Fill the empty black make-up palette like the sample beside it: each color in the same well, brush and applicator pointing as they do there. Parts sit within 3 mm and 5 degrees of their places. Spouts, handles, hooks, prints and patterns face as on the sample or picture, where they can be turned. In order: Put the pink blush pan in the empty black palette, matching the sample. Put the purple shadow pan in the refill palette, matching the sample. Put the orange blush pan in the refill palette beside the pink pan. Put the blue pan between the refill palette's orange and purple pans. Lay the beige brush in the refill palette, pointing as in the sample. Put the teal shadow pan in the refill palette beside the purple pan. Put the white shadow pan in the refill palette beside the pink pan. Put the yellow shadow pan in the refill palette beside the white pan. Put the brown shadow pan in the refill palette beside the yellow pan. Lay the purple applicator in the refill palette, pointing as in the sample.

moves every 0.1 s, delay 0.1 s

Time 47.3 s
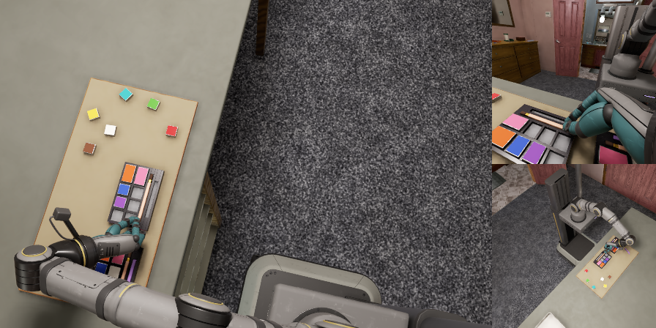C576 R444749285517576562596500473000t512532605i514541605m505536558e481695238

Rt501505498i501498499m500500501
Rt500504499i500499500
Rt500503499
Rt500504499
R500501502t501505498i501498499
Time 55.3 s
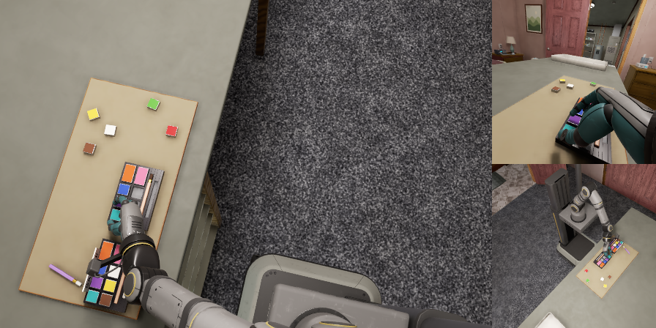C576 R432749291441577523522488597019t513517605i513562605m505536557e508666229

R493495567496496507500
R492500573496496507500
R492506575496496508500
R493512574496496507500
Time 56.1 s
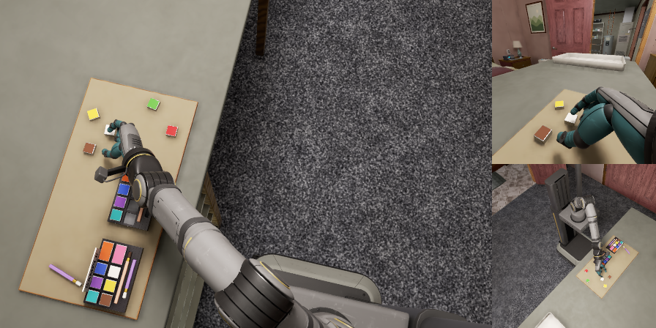C576 R427750330430570512515498599022t512515605i513564605m505536562e502677250

R499508511499500502500
R500505504
hold
hold
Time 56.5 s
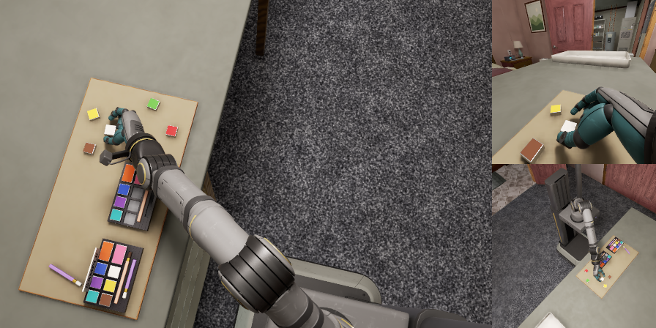C576 R427752336428568511515500599022t512515605i513564605m505536562e503680257

hold
R500508500t500504500i500497500
R500513500t500506500i500495500
R500513500
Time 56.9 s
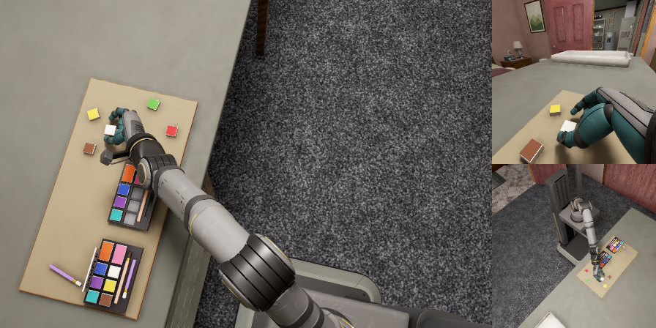C576 R427753336428568511515500599020t513517605i513562605m505536562e503680257

Rt500505500i500495500
R500504500t500505500i500495500
Ri500495500
Rt500504500i500495500
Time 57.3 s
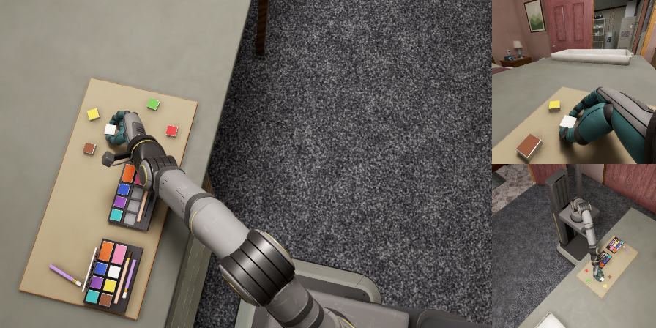C576 R427756336428568511515500599011t513523605i513557605m505536562e503682259

Rt500501499i500498499
R500498500t501505498i501494498m500500499
R500495499t500506498m500500497
R503488495501500499500
R506484488t500506499m500500497
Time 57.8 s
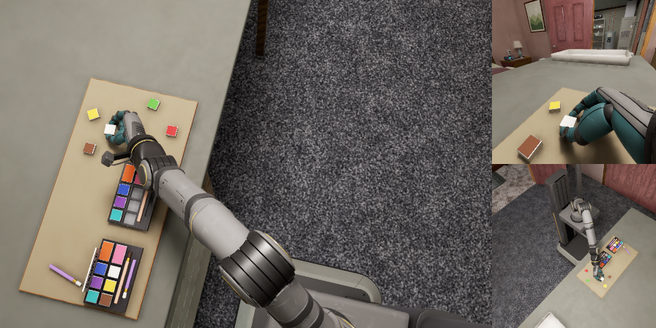C576 R427755336428568511515500599009t513523604i513555605m506537560e503681259

R511482475502501497500m500500497
R517484462503502495500
R522488451504504494500
R525493445504504493500t501506499m500500498
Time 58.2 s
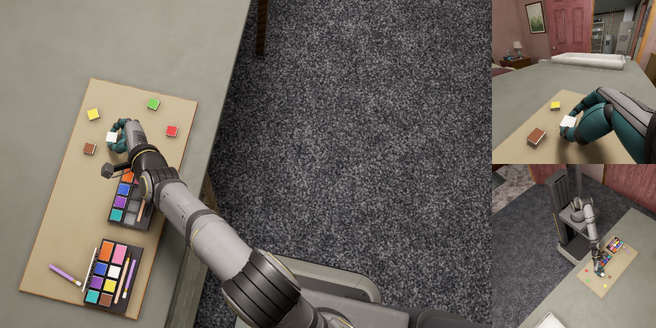C576 R430749328430570513516497599009t513524604i513555605m506537557e504675251

R527498443505505492500
R527503443504504492500
R525508449504504493500
R521512457503503494500
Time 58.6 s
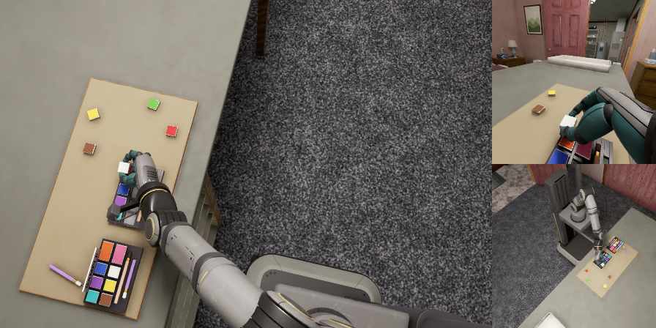C576 R439748309437575521520490597009t513524604i513555605m506537555e510666236

R514513471
R508511483501501497500
hold
hold
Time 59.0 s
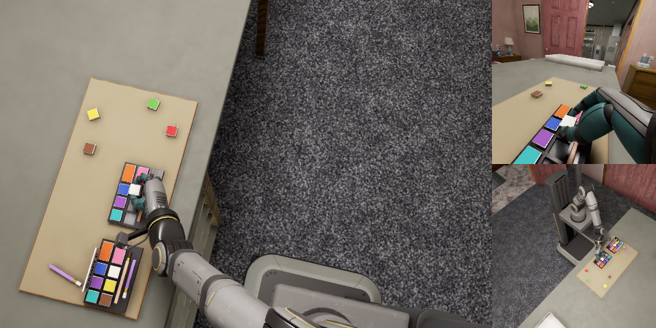C576 R443751301440576523522488597009t513524604i513555605m506537555e512665233

hold
hold
R500504500500501499500
R499505499499501498500
R498507499
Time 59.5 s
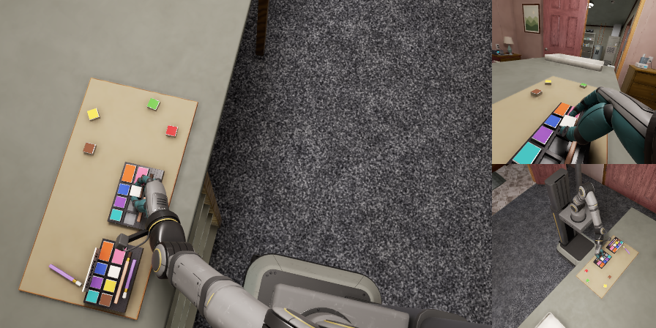C576 R443752301441577523522487597009t513524604i513555605m506537555e512665233

R498506499
R498505500
hold
hold
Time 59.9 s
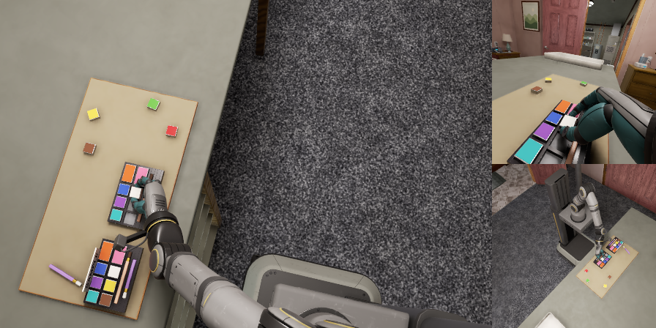C576 R443753301442578523522488597009t513524604i513555605m506537555e510666233

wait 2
Rt500503499i500497499
R500501500500500499500t500499500i500499500
Ri500501500
R500499500t500498500i500502500
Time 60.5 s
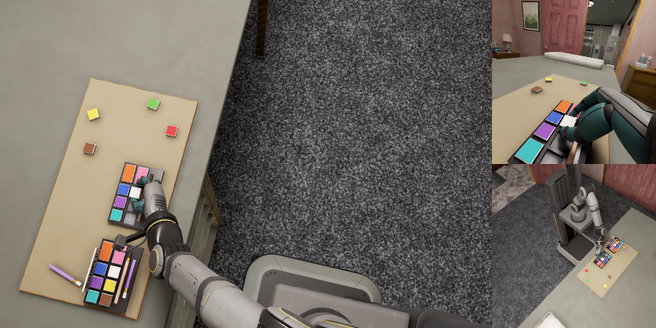C576 R443753300442578523522488597010t513523604i513555605m506537555e510666233

R500497501t500498500i500503500
R499493502t500497500i500503500
R497489507498498501500t500494500i500505500m500500503
R493485514496495502500t500494500m500500505
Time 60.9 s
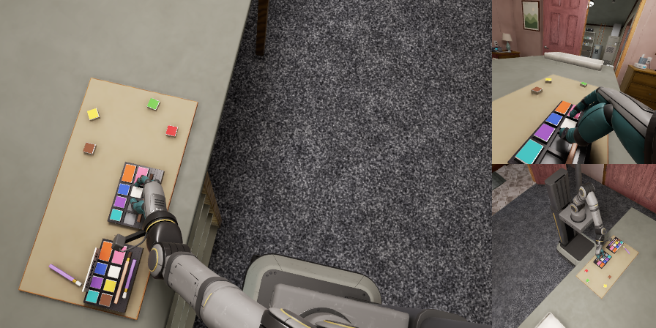C576 R443752301442578523522488597014t513521604i513558605m506537555e511665233

R486485527493491504500i500504500m500500505
R479487538491486505500m500500504
R474493549490483506500
R471497555489480506500
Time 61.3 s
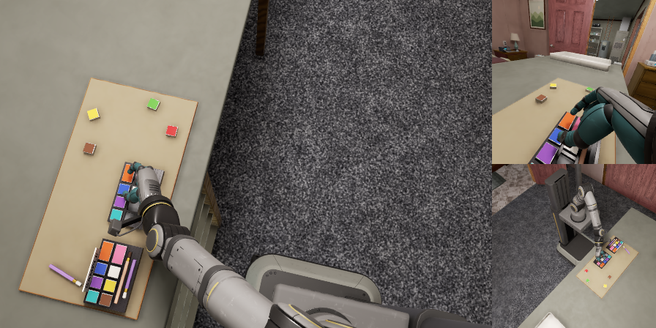C576 R439747307439578514515494599021t512516604i513563605m506536560e512665235

R470502560491479506500m500500501
R469505564493479506500e507538577
R468506565497478507500e505549575
R467509564500479508500
